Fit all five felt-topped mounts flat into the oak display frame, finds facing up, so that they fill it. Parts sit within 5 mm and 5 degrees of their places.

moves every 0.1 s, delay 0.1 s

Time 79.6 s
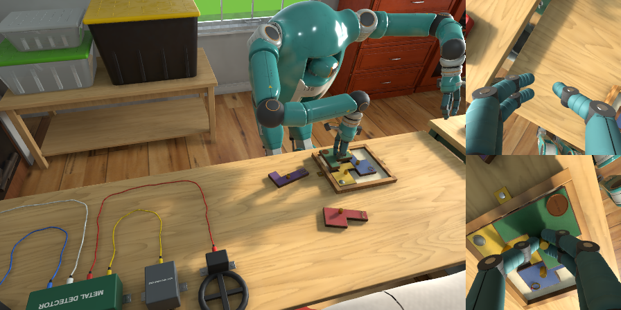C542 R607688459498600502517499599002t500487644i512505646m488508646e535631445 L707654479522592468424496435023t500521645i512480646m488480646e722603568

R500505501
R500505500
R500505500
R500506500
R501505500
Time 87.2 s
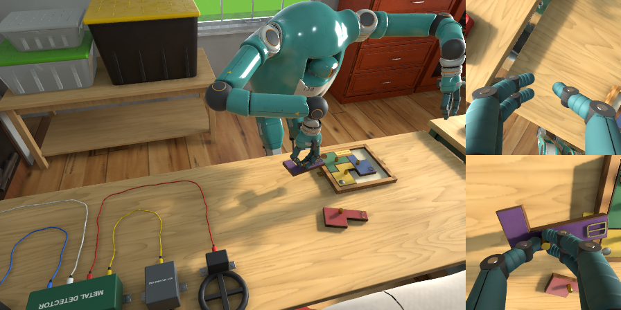C542 R570680437500600500597500526002t500489645i512506645m488511646e497621451 L707654480523592468424496435023t500521645i512480646m488480646e722603568

R562499501500506500500
R563499501500506500500
R562499501500506500500
R561501501500506500500
R559503501500506499500
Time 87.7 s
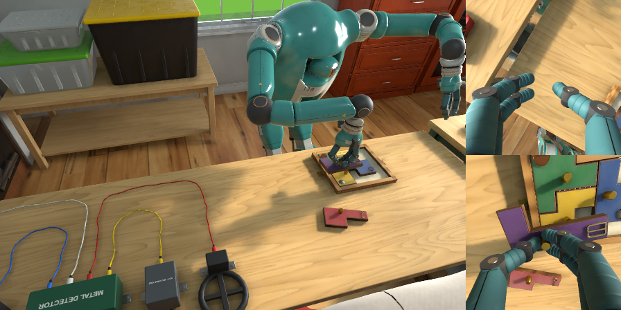C542 R604679437499600500599501515002t500489645i512506645m488511646e531628444 L707654479523592468424496435023t500521645i512480646m488480646e722603568

R551506501500505499500
R541511501499504499500i500498499m500492497
R529514500499503499500
R515515500
R505513500
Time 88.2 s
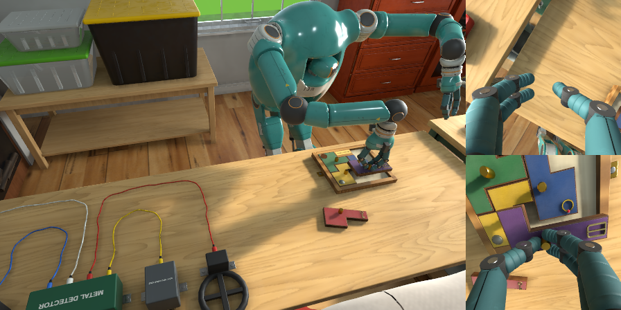C542 R629683437500600500600500506002t500489645i512506645m488511646e555630447 L707654479523592468424496435023t500521645i512480646m488480646e722603568

R501511500
R500506500
R499503500
hold
hold
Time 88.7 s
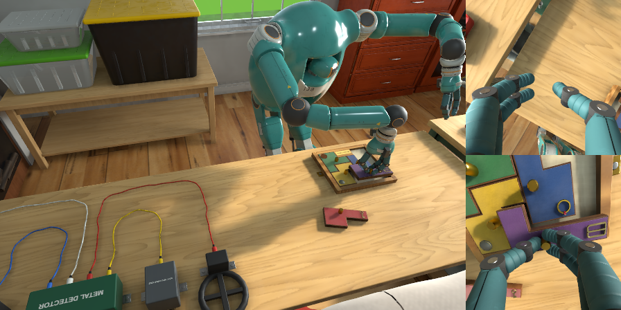C542 R630688437500600500600500506002t500489645i512506645m488511646e556632448 L707654479522592468424496435023t500521645i512480646m488480646e722603568

hold
R500500500
R500502501500499499500
R500504501500498499500
R500504500500498499500
R501504500
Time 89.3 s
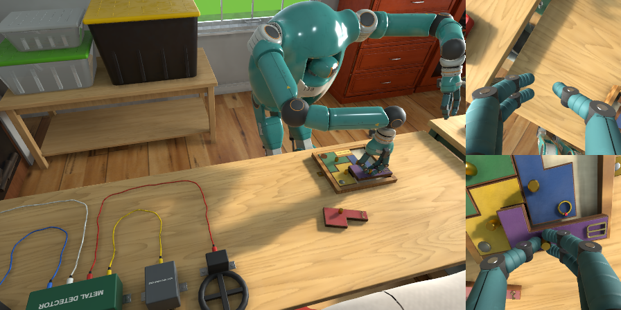C542 R630689437501600500600499507002t500489645i512506645m488511646e556633448 L707654479522592468424496435023t500521645i512480646m488480646e722603568

R500505500
R500505501
R500505500
R500506500
R500506500
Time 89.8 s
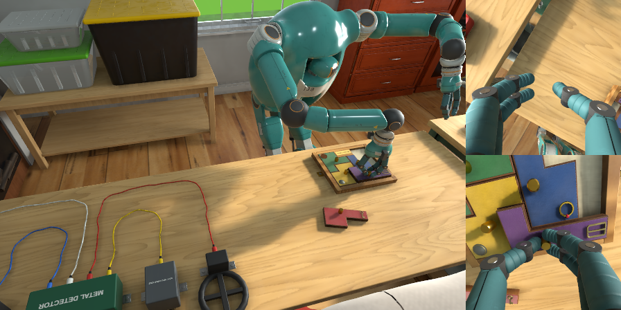C542 R630692437502600500600498508002t500489645i512506645m488511646e556634449 L707654479522592468424496435023t500521645i512480646m488480646e722603568

R501505500
R501505500
R500505500i500498500m500491496
R500500500
hold
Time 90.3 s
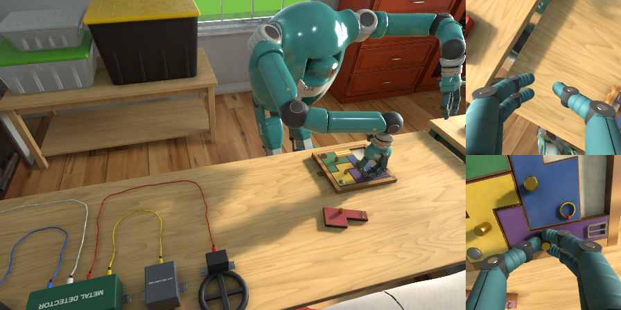C542 R630694437502600500600498508002t500489644i512506645m488511646e556635449 L707654480523592468424496435023t500521645i512480646m488480646e722603568

hold
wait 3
R499499500t500506498i500499500m500492497
Rt500502499m500497499
R500499500t500499500i500501500m500501500
R500498500t500498500i500502500m500502500
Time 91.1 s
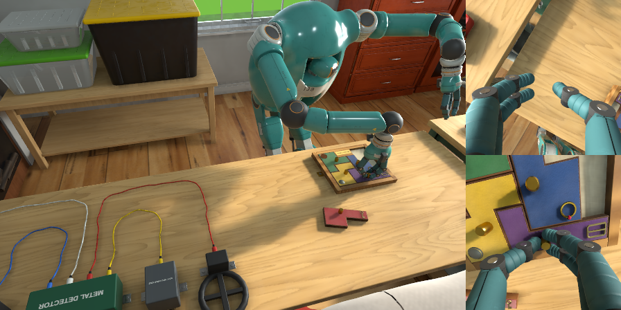C542 R630694437502600500600498508002t500489645i512506646m488510646e556635449 L707654479522592468424496435023t500521645i512480646m488480646e722603568

R500496500t500497500i500504500m500503500
R500492500t500496500i500505500m500504500
R500485499t500493500i500512500m500507500
R498479498499499499500i500510500
R491476491495496496500m500504500
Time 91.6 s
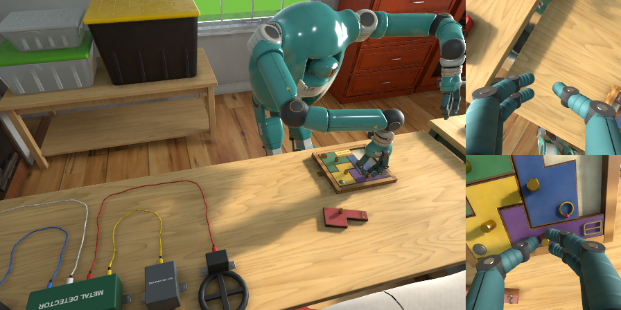C542 R630690437502600500600498508013t500484645i512512646m488515646e556634448 L707654479522592468424496435023t500521645i512480646m488480646e722603568

R483477483490491492500
R473482473485486490500
R466489465482482491500
R461496458482479496500
R459501455485478502500
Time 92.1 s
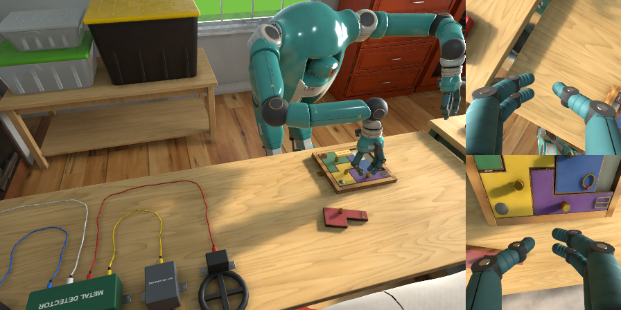C542 R619680426516597480595490529022t500480645i512519646m488519647e536629444 L707654479522592468424496435023t500521645i512480646m488480646e722603568

R459505454490478507500
R462509456496480510500
R469511463501483510500
R476511472503486509500
R486509483504491507500
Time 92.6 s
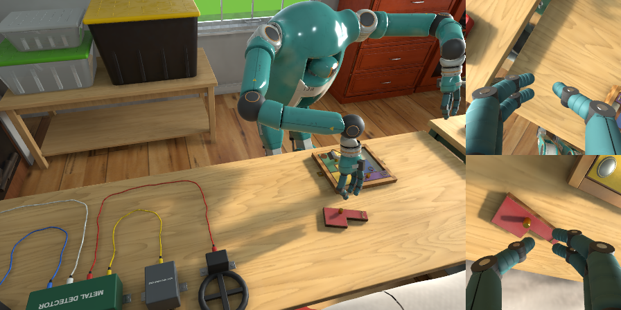C542 R598683403515595474577505563022t500480645i512519646m488519647e520624444 L707654480522592468424496435023t500521645i512480646m488480646e722603568

R494506492504496504500
R499504498503499502500
hold
hold
hold
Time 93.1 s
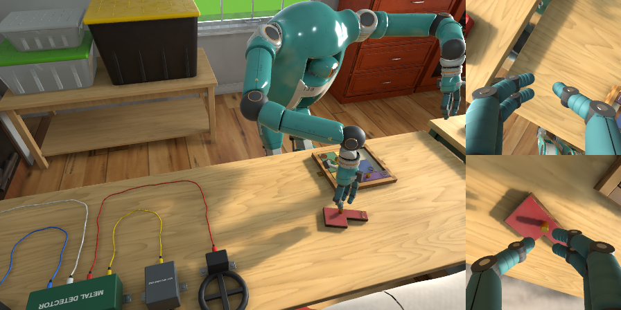C542 R594686398510598481571506570022t500480645i512519646m488519647e522624443 L707654479522592468424496435023t500521645i512480646m488480646e722603568

R500505499503500502500
R500510498507500505500
R500514497510500506500
R500514497511500506500
R499515498509500505500
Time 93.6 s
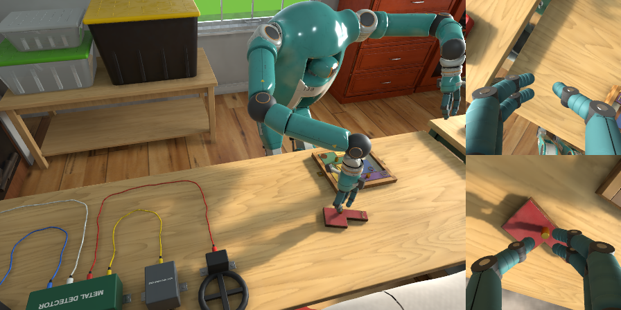C542 R594690398504600492571503570022t500480645i512519646m488519647e528625443 L707654479523592468424496435023t500521645i512480646m488480646e722603568

R500513499506500504500
R500511499
R500508500
hold
R500502500
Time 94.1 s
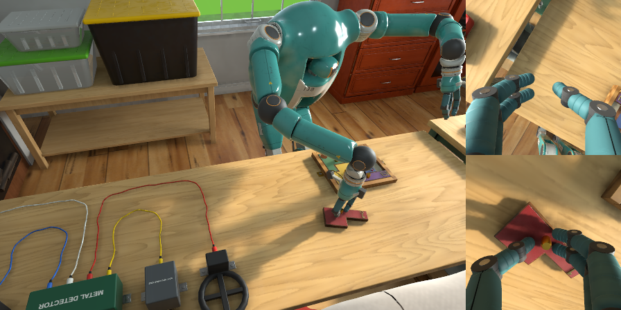C542 R593696397500600499571501570022t500480645i512519646m488519646e536627443 L707654479522592468424496435023t500521645i512480646m488480646e722603568

hold
Ri500500501
Rt500503501i500497501m500497501
Rt500504501i500496501m500496501
Ri500495500m500496500
Rt500505500i500494500m500494500
Rt500506500i500494500m500494500
Ri500495500m500495500
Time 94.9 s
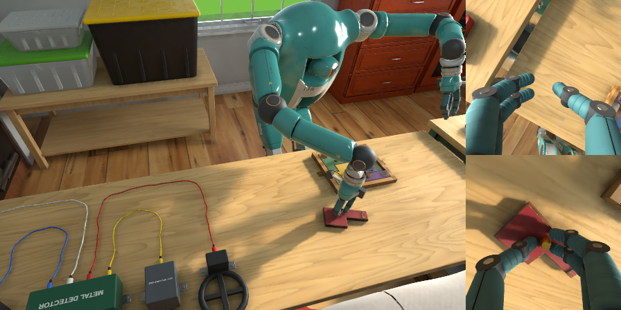C542 R593695397500600499571501570014t500484646i512515647m488515647e536627443 L707654480522592468424496435023t500521645i512480646m488480646e722603568

Rt500506500i500494500m500499500
Rt500506500i500494500
Rt500506500i500494500
Rt500502499i500498499m500497499
Rt500505497i500496498m500494498
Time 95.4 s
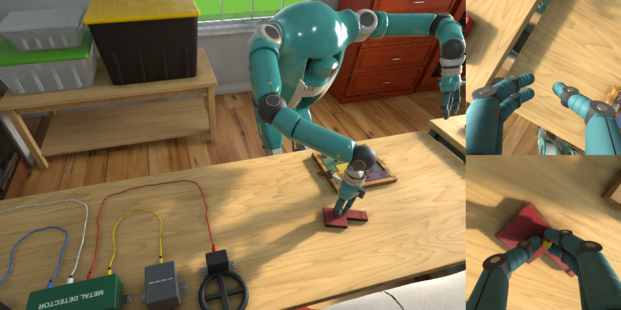C542 R593695397499600499571501570004t500490647i512509648m488513647e536627443 L707654480522592468424496435023t500521645i512480646m488480646e722603568

Rt500508496i500494497m500491497
R500502500t500509496i500493497
R500499500t500509496i500493497
R500494500
R500486500
R500479501e495487497
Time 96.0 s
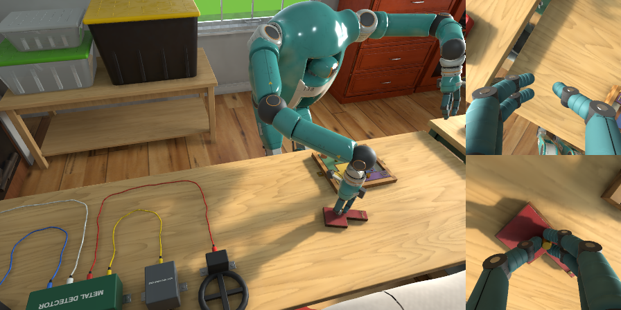C542 R593695397499600499571501570002t500490646i512508646m488511647e536626443 L707654479522592468424496435023t500521645i512480646m488480646e722603568

R503475506500503500500
R508474513500507500500
R516477524500512500500
R522481533500516500500
R528488542500520500500
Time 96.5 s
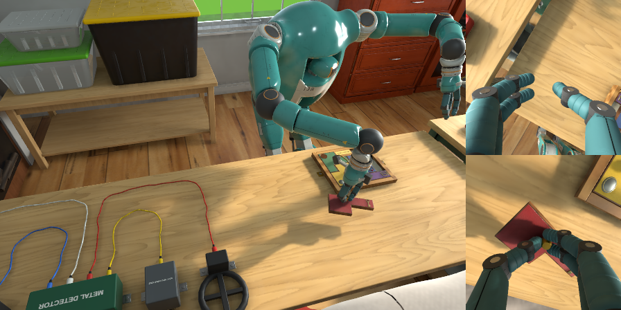C542 R597682403500600499578501563002t500491645i512507646m488511647e534621442 L707654479522592468424496435023t500521645i512480646m488480646e722603568

R531493548501523500500
R532497551501525499500e517506502
R533499551500526499500
R533500551500526500500
R533500551501525500500
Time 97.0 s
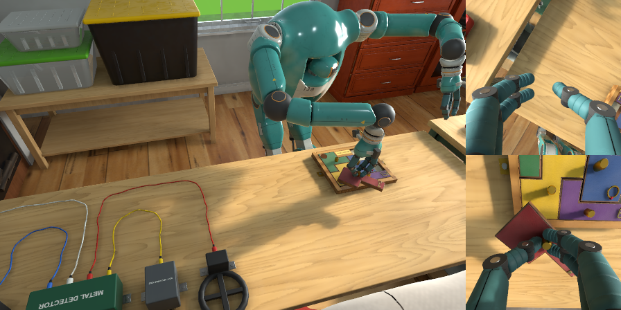C542 R614679428500600499597500526002t500491645i512507646m488511647e541623443 L707654479522592468424496435023t500521645i512480646m488480646e722603568

R533500551501525500500
R533500551501525499500
R531501549501525500500
R529503545501523500500
R524508537500519500500
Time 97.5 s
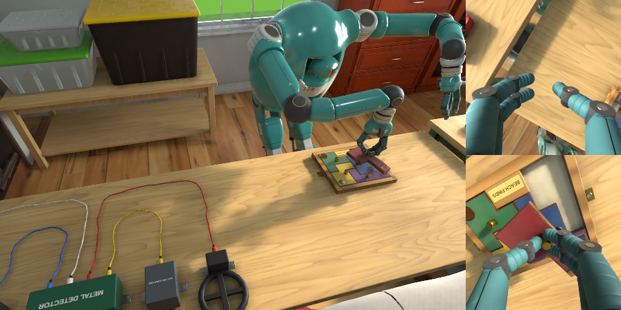C542 R632679455500600500598500480002t500491645i512507646m488511647e559630448 L707654479523592468424496435023t500521645i512480646m488480646e722603568

R519512529500515499500e521508513
R511515517500509499500
R505514507
R501512502500501500500
R501508501
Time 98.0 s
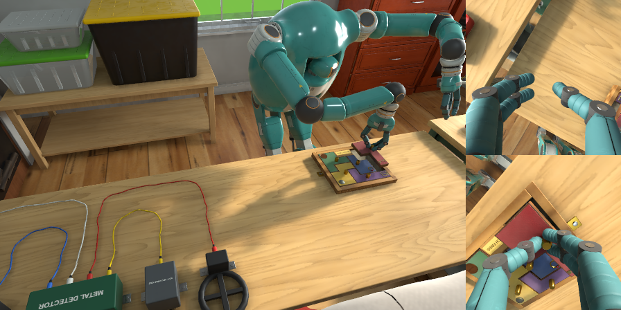C542 R641686468500600500591500458001t500491645i512507646m488511647e568634454 L707654479523592468424496435023t500521645i512480646m488480646e722603568

R500504500
hold
hold
hold
R500500500499500501500
R500502501498500502500
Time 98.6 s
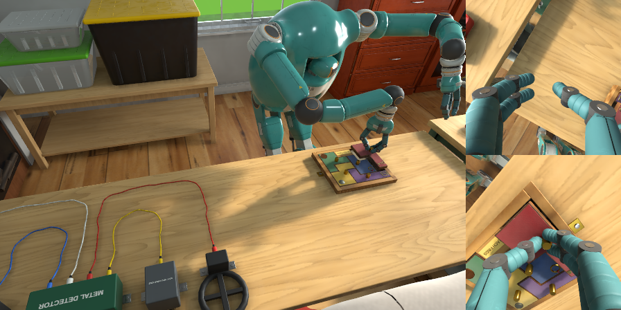C542 R641688468500600500591500458001t500491645i512507646m488511647e568635454 L707654479522592468424496435023t500521645i512480646m488480646e722603568

R501504501498501503500
R501505501
R500504500499500501500
R500505500
R500505500
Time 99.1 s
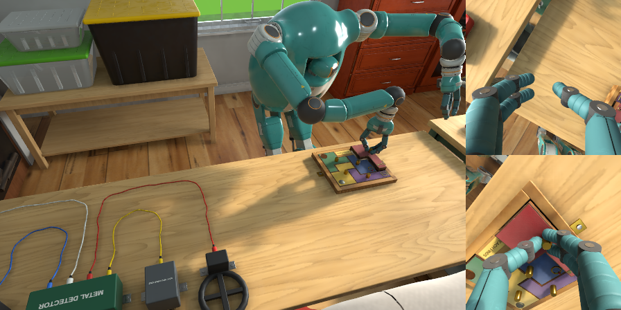C542 R641690468497600497590502457001t500491645i512507646m488511647e570635456 L707654479522592468424496435023t500521645i512480646m488480646e722603568

R500506501
R500506500
R500506500
R500505500
R500505500
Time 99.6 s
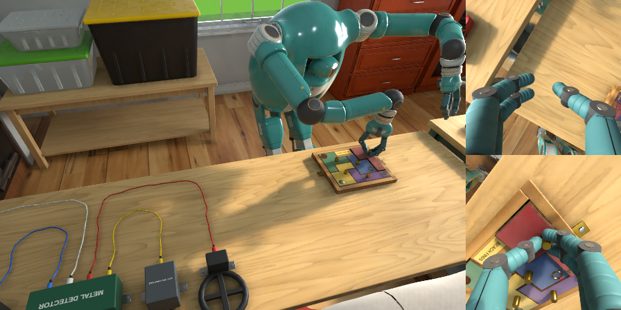C542 R641693468497600497590502457001t500491645i512507646m488511647e570637456 L707654479522592468424496435023t500521645i512480646m488480646e722603568

R500504500
R500500500
hold
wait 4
R500499500
Rt500505497i500498499m500495498
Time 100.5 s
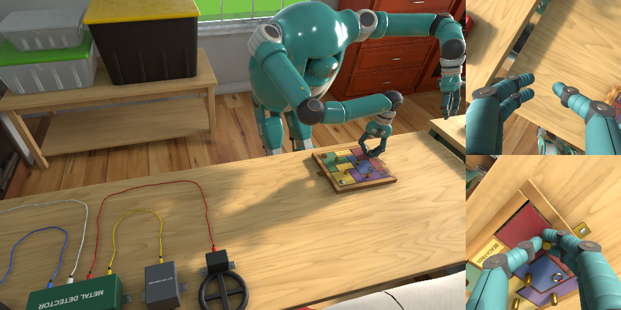C542 R642694468497600497591502458001t500491645i512507646m488511647e570637456 L707654479522592468424496435023t500521645i512480646m488480646e722603568

Rt500497499i500505500m500502499
R500497500t500490500i500512501m500507500
R500488500t500489501i500513501m500508500
R500476500t500490501i500512501m500507500
R500461500t500496500i500505500m500503500
R498451501i500501500e502466487
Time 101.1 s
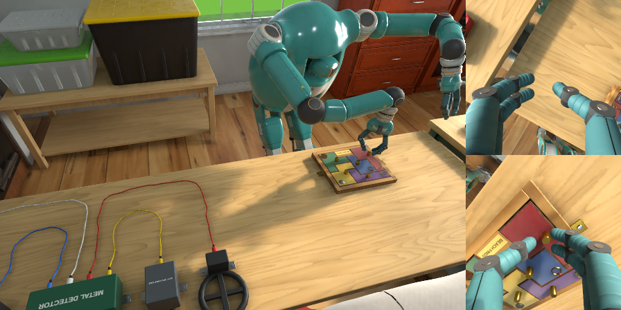C542 R642689468497600497590501457021t500480646i512518647m488519647e571635456 L707654479522592468424496435023t500521645i512480646m488480646e722603568

R490454504498500496500e491464482
R481467508497500492500e478472481
R471483514496500488500e465490482
R465495517495500485500e457505485
R462501518494500483500
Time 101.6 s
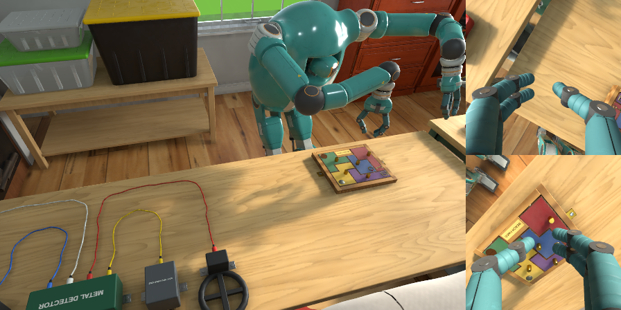C542 R635669471508599492590489458023t500479645i512520647m488520647e562622447 L707654479522592468424496435023t500521645i512480646m488480646e722602568

R464500518494499484500
R473500515496499488500
R482500510497500492500
R491500504499500496500
hold
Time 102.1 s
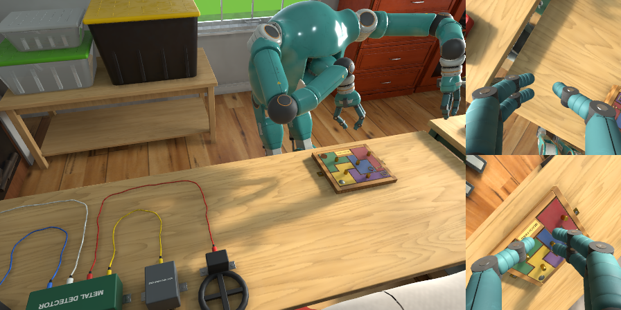C542 R619669480533593482584463461023t500479645i512519647m488520647e543627444 L707654480522592468424496435023t500521645i512480646m488480646e722603568

R500500500
hold
hold
hold
hold
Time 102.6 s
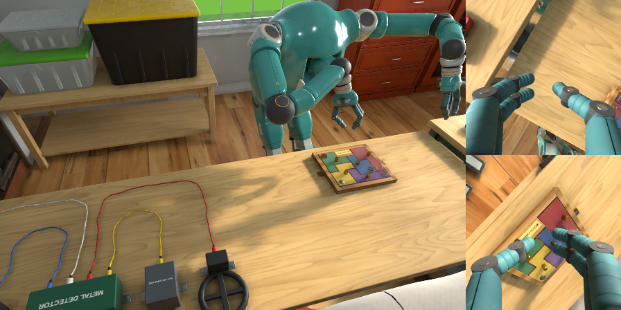C542 R619669480533593483584462461023t500479645i512519647m488520647e542628444 L707654480522592468424496435023t500521645i512480646m488480646e722603568

hold
hold
hold
hold
hold
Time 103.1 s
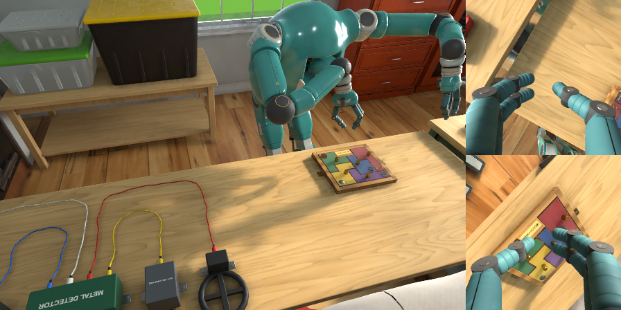C542 R619669480533593483584462461023t500479645i512519647m488520647e542628444 L707654479522592468424496435023t500521645i512480646m488480646e722603568

done
